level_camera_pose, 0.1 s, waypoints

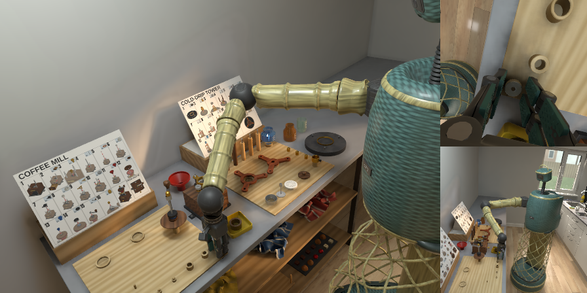R -111 934 820, -1 100 1, -67 -1 74, 33. Base. Camera 968, -6 52 85, 99 11 0
R472734455499600501433499574033 B500500500

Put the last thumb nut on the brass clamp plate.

R472733455499600501433499574017
